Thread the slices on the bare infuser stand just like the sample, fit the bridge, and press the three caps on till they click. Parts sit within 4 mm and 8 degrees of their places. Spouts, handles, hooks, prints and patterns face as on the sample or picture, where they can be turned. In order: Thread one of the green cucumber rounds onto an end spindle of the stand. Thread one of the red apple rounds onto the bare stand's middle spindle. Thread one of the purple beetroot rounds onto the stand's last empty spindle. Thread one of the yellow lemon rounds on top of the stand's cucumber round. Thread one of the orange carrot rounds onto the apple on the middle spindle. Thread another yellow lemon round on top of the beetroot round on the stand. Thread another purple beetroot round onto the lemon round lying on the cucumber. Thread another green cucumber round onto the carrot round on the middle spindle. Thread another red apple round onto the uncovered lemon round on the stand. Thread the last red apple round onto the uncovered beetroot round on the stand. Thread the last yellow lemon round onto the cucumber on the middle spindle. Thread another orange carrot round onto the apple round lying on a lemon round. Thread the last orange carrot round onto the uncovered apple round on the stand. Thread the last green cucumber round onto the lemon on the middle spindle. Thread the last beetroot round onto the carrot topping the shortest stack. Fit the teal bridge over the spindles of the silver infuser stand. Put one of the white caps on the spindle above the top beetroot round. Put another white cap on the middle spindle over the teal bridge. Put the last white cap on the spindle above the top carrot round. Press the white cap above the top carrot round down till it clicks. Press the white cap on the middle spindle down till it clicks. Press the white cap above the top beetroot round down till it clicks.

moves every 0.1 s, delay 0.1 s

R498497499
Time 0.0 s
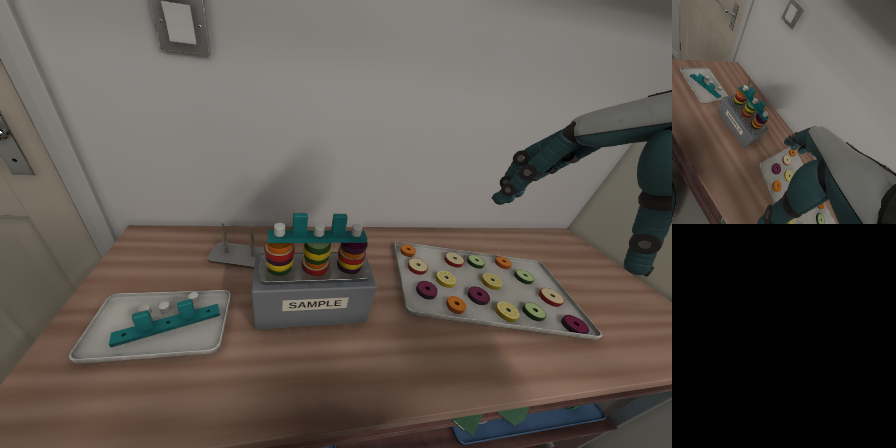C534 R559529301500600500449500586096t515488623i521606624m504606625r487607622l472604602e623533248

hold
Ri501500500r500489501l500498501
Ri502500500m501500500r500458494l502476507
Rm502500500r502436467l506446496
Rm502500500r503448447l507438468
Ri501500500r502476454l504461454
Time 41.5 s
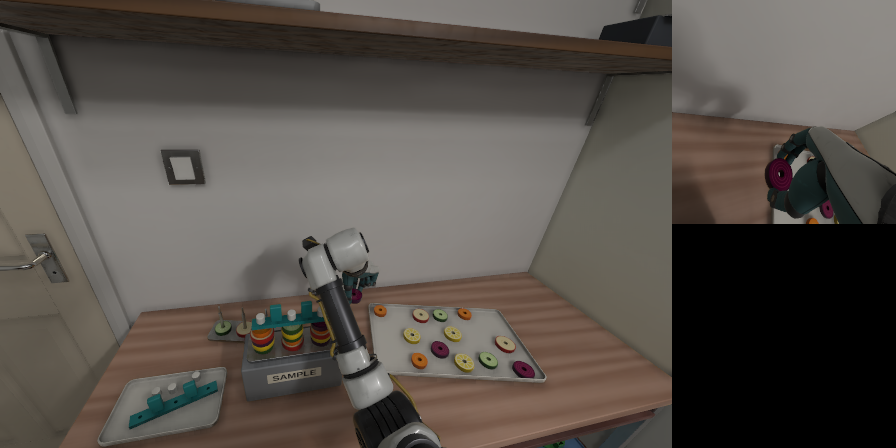C526 R514617386499600499544501590040t515518624i524573625m506574625r491540558l479539553e523618305

R439489502501512500500
R438499498501513500500r500502499l500501499
R438506495501513500500
R439513492500513500500
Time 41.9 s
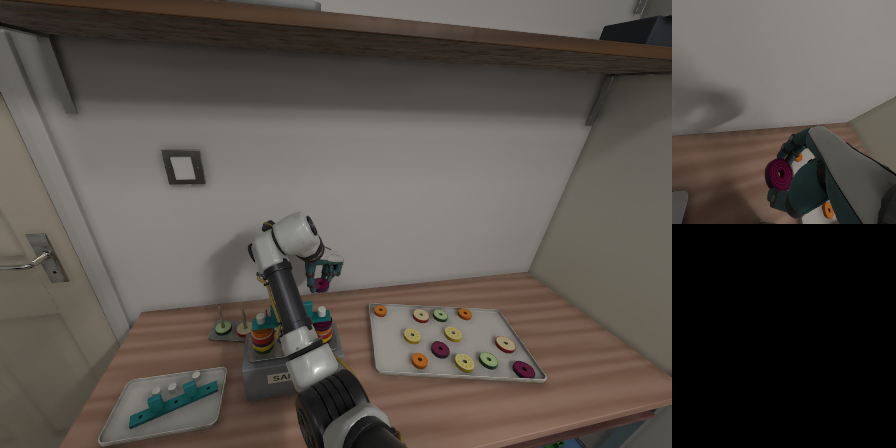C526 R492613388500600499557501582040t515518624i524573625m506574625r490541557l478541551e502607305

R441516490501512500500
R447519489501510500500
R452519488501508500500
R466516490500506500500
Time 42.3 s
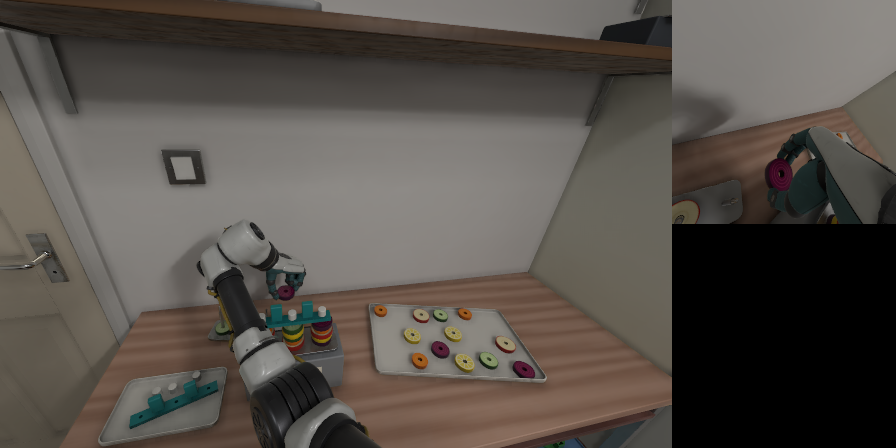C526 R472618386500600500568500573040t515518624i524573625m506574625r490542556l478541551e488599301

R477513492500504501500
R489507495
hold
R499498498500500500500
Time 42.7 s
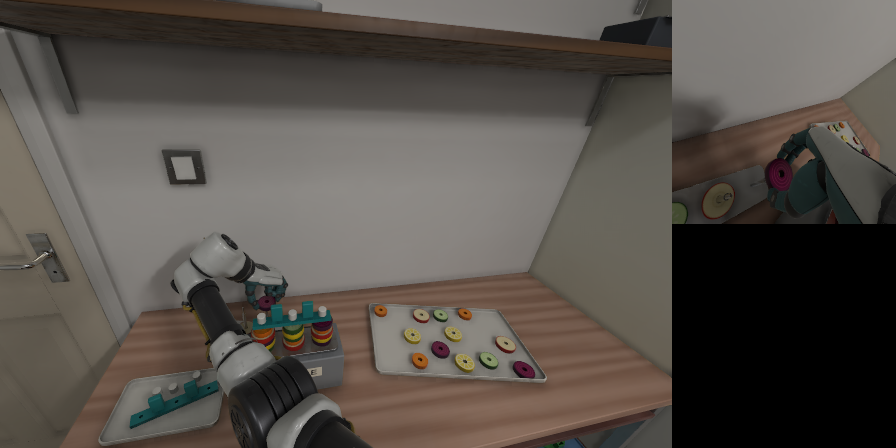C526 R460625382500600500573500568040t515518624i524573625m506574625r490542556l478541551e484594299

hold
hold
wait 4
R501498498
hold
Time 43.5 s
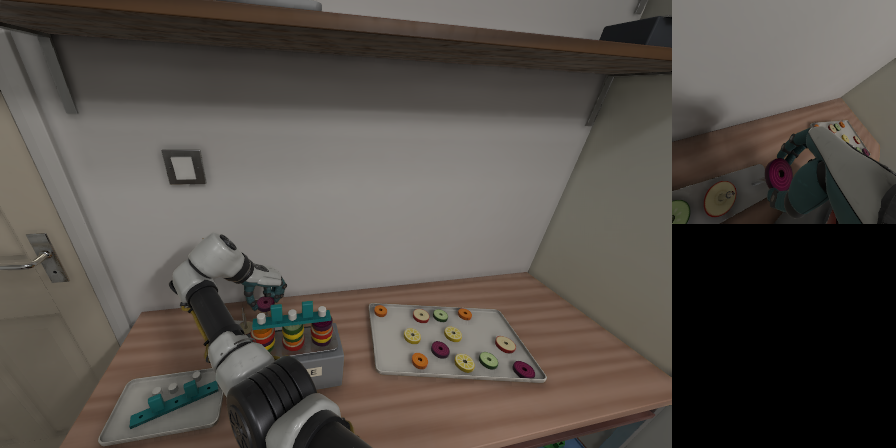C526 R459625382500600500573500568040t515518624i524573625m506574625r490542556l478541551e484594299

hold
hold
R499504499
R499511499
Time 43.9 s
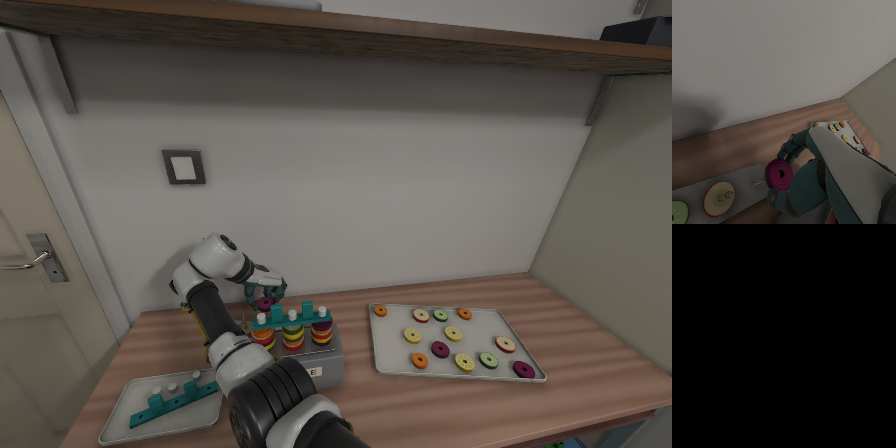C526 R459625382500600500573500568040t515518624i524573625m506574625r490542556l478541551e484594299

R499516499
R500514499
R500508498
R500503498
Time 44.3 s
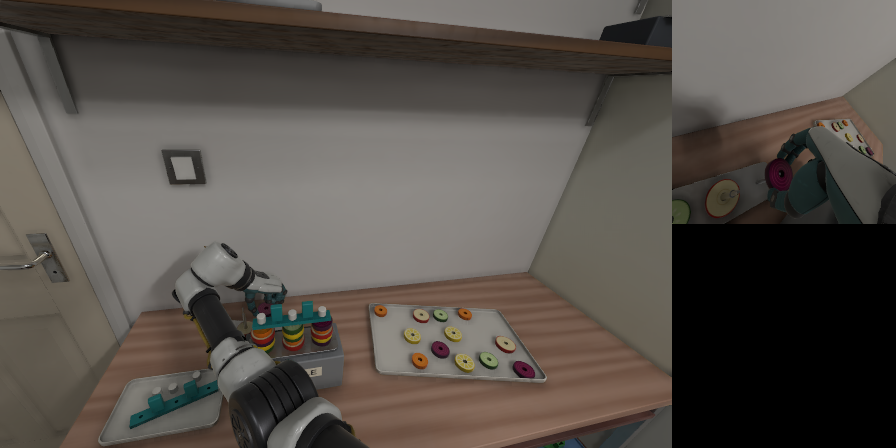C526 R459631382500600500573500568040t515518624i524573625m506574625r490542556l478541551e484595299

hold
hold
hold
R500501499t502518496i499492498m500491497r500501500
R500505500t503519496i499491498
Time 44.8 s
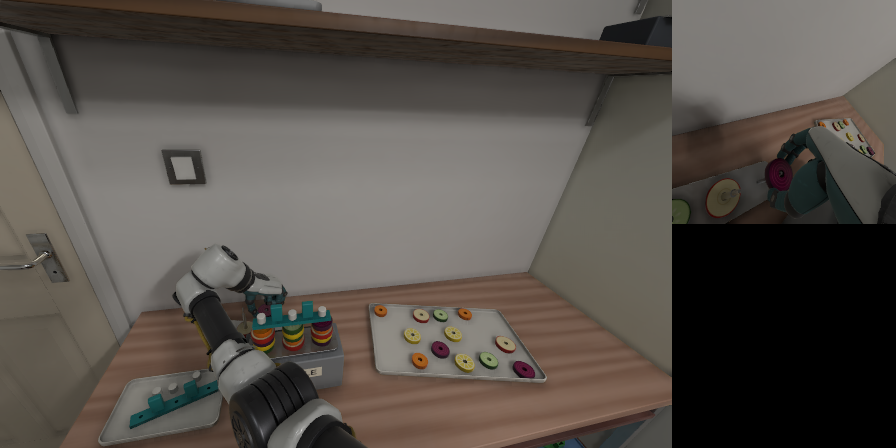C526 R459632382500600500573500568040t515518624i524573625m506574625r490542556l478541551e484596298

R500511499t503520496i499490498m500490497l500501500
R500514499t502520496
R500520498t501520496
R500526499
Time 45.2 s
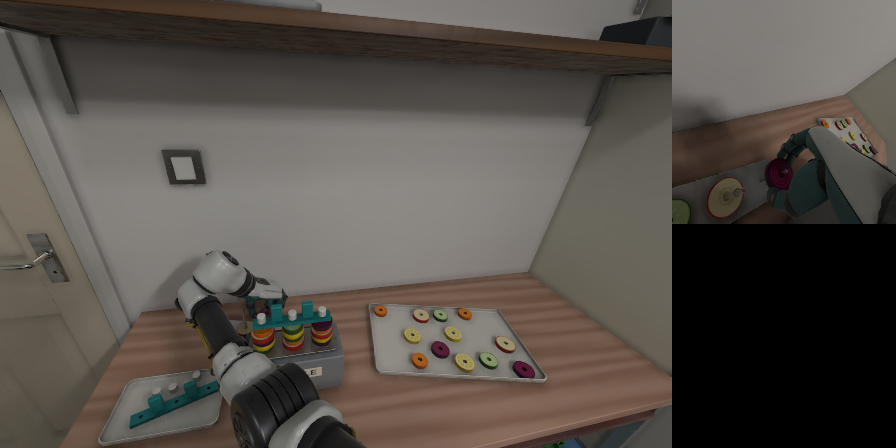C526 R459635383500600500573500568040t516518624i524573625m506573625r490543556l478542551e485596298

R500532498
R500533498
R500529498
R500523498
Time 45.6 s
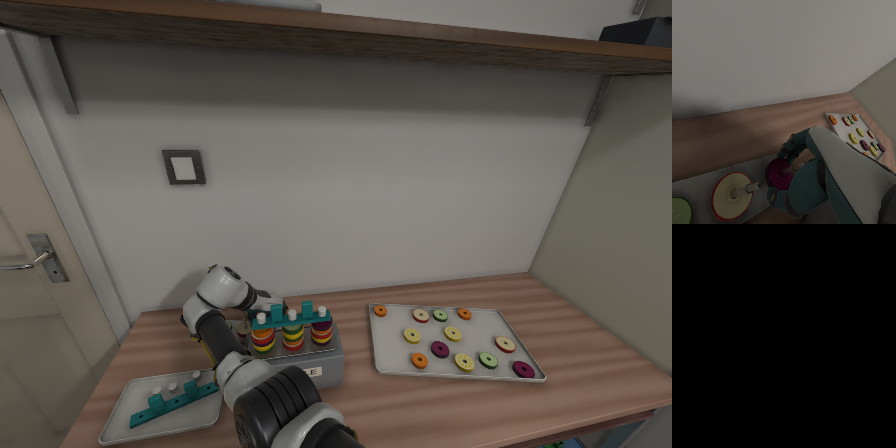C526 R459645383500600500573500568039t516519624i524573625m506573625r490543556l478542551e485598299

R500513498
R500506498
hold
hold
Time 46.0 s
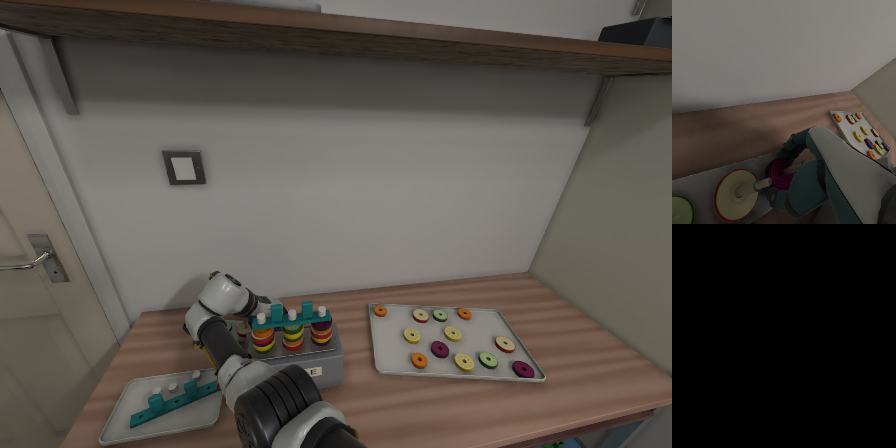C526 R459650383500600500573500568039t516518624i524573625m506573625r490543556l478542551e485598299

R500501498t501515498i499492499m500493499
R500498498t500505500i500497500m500497500
R500497498t500499500i500501500m500501500
R500496498t500497500i500503500m500503500
R500489498t500496500i500505500m500505500
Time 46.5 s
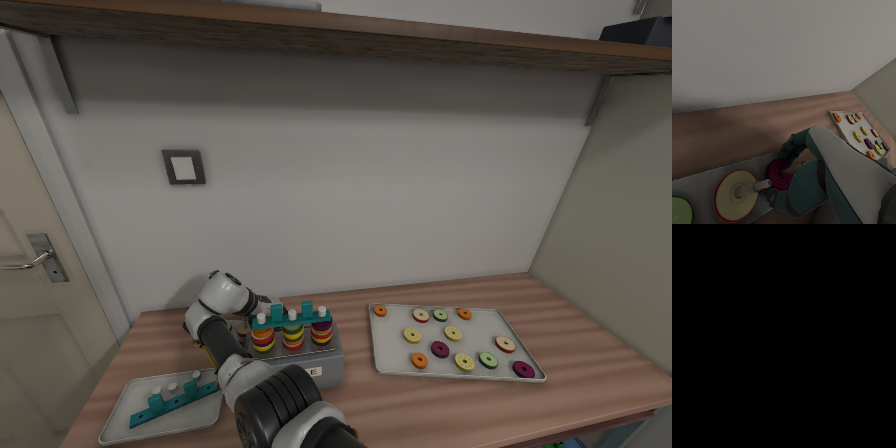C526 R459650383500600500573500568042t516517625i524573626m506574625r490543556l478542551e486598299

R500480498t500494500i500508500m500507500r500498503l501498502
R500465498t499496500i500506500r500499503l500499503
R501455498t499498500m500503500r500498507l500499504
R500446499l500499503
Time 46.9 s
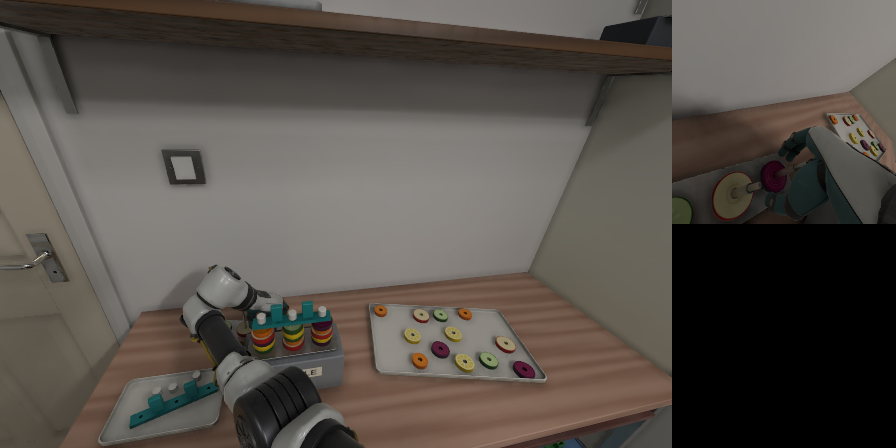C526 R459646383500600500573500568052t516512625i524580626m506580625r490542558l478541552e485598298

R503444499t500501500r500500504l501498504
R514447501r500500502l501498503
R530454502r500500502l501499504
R546464504500499500500l500500502
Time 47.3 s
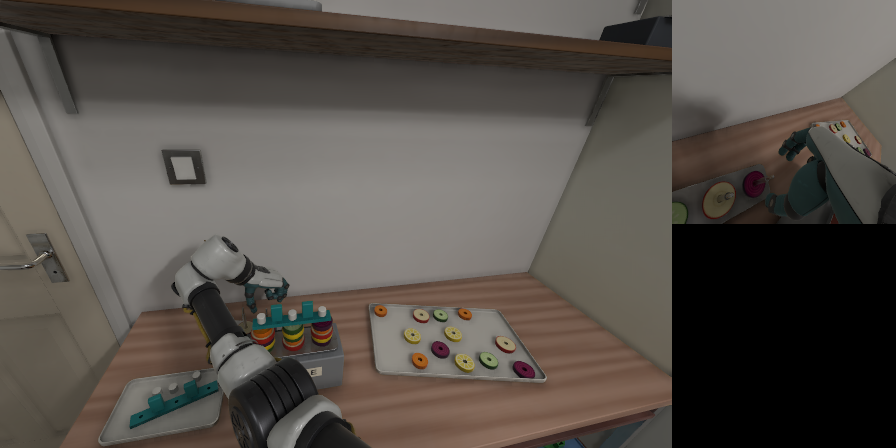C526 R461624383500600500573500568055t515512625i524581626m506582625r490541564l479539557e484594299

R555472506500497500500
R560482506500494500500r500499501
R561487506500493499500
R561493504500492499500
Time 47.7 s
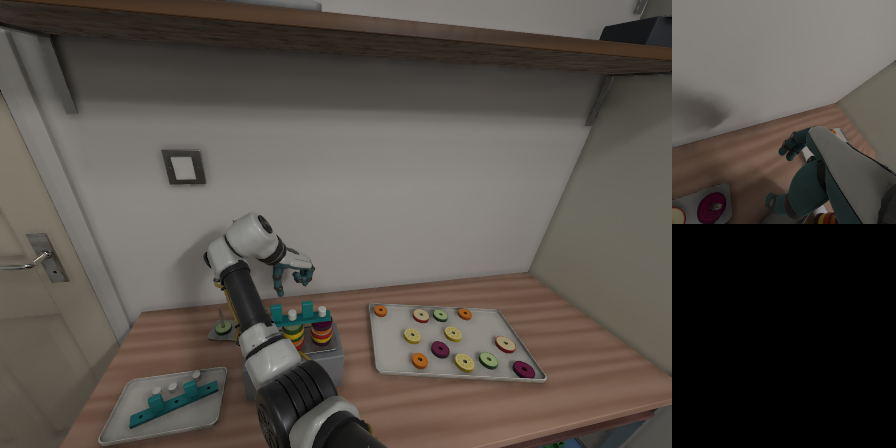C526 R480613385499600500571501571054t515512625i524582626m506582625r490541565l478539559e493601303

R561496504500493500500
R561502503500494500500
R561505502500495500500
R560510501
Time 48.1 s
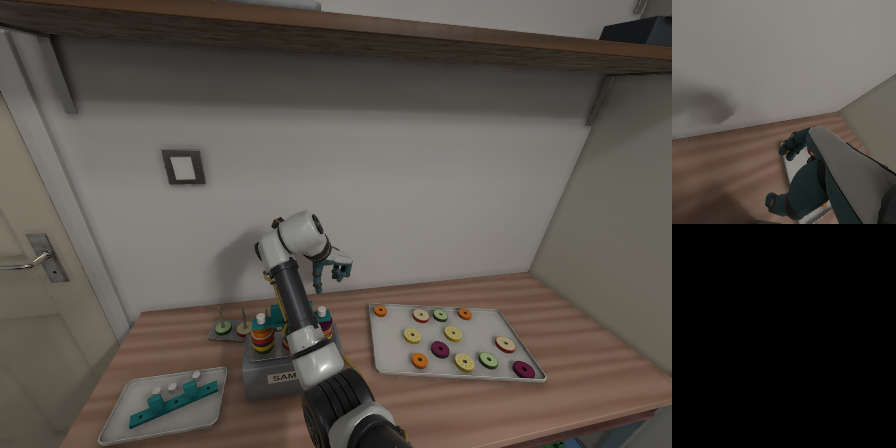C526 R503612387499600500564500577054t515512625i524582626m506582625r490540566l478539559e508610307

R560512500
R560515499
R560516498500502500500
R559518497500504500500
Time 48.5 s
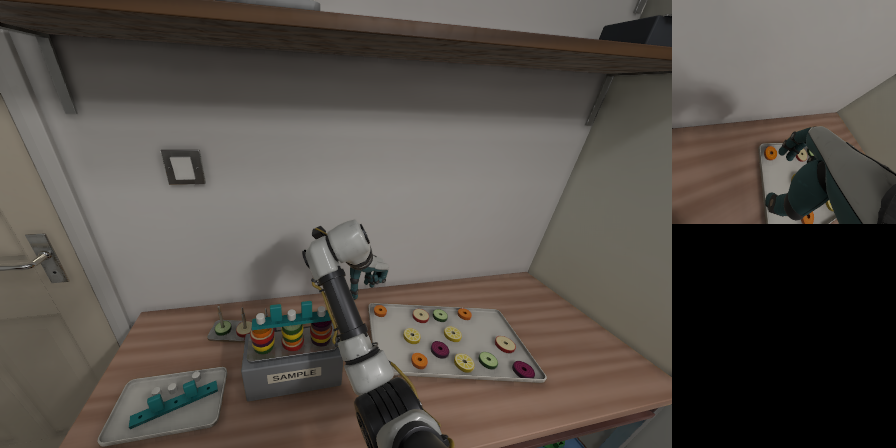C526 R526617388499600500561501579054t515512625i524582626m506582625r490540566l478539559e530617308

R558519496500506499500
R557521495500507499500
R558522495500508500500
R557522495500509500500
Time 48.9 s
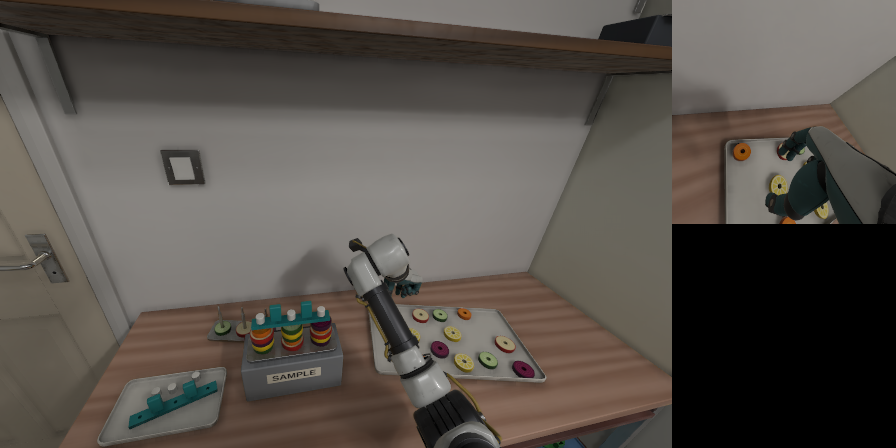C526 R548625387500600499566500575054t515512625i524582626m506582625r490540566l478539559e554619304

R557522494500509500500
R557522494500509500500
R557522494501508500500
R552521495501507500500
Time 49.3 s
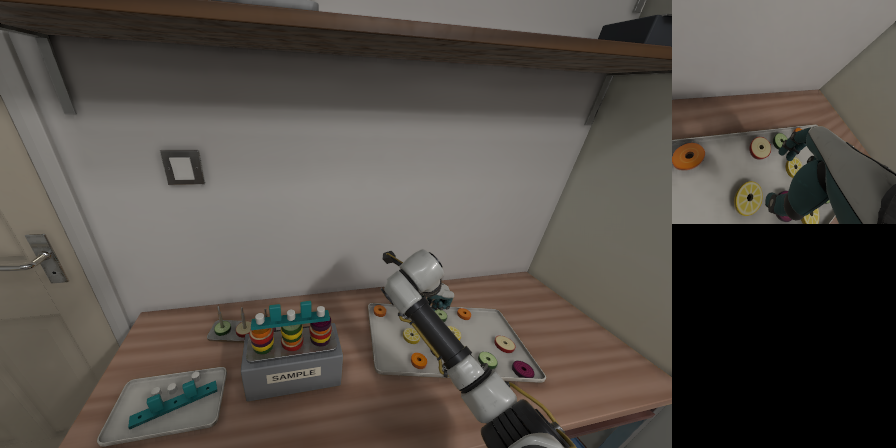C526 R567633386500600499573501568054t515512625i524582626m506582625r490540566l478539559e579613297

R546521495500505499500
R533517497500503499500
R521513498
R510507499
